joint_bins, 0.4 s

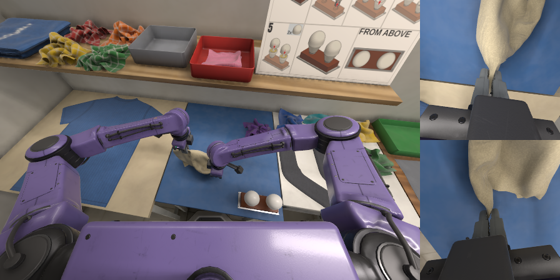R joints 85 25 67 115 -82 -83 39, 349 -34 40, 0 0 -100, 98 -19 0, 7. L joints 74 43 93 112 -71 -105 2, 438 117 115, 0 0 -100, -98 19 0, 9. Torso joints 754. Base. Head 0 57. Camera 120 0 696, 54 0 -84, 0 -100 0

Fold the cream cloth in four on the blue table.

128 128 128 128 129 128 128 1 142 143 126 165 145 119 153 18 127 128 128 128 128 128
